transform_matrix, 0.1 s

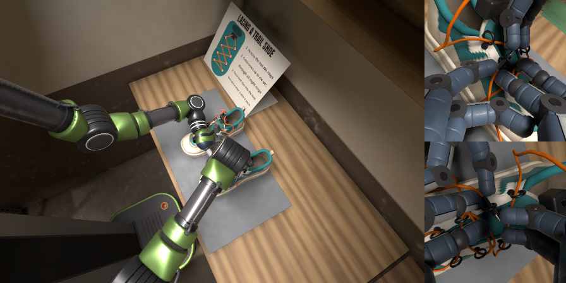R 527 19 112, 47 1 -88, 83 -32 45, 9, tips 0 -14 130, 12 13 130, -12 12 131. L 524 55 100, 39 -83 -41, -79 -53 32, 0, tips 0 8 145, 12 -6 145, -12 22 98. Base. Camera 361 -136 800, 19 37 -91, 89 -45 0
right matrix: 0.282 0.835 0.473 0.527 0.946 -0.325 0.009 0.019 0.161 0.445 -0.881 0.112; gripper: 0.009; thumb: 0.000 -0.014 0.130; index: 0.012 0.013 0.130; middle: -0.012 0.012 0.131
left matrix: 0.480 -0.788 0.387 0.524 -0.200 -0.527 -0.826 0.055 0.854 0.319 -0.410 0.100; gripper: 0.000; thumb: 0.000 0.008 0.145; index: 0.012 -0.006 0.145; middle: -0.012 0.022 0.098
base: 0.000 0.000 0.000

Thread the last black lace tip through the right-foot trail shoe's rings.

right matrix: 0.282 0.834 0.474 0.531 0.946 -0.325 0.009 0.019 0.161 0.446 -0.881 0.108
left thumb: 0.000 0.007 0.145; index: 0.012 -0.005 0.145; middle: -0.012 0.021 0.098
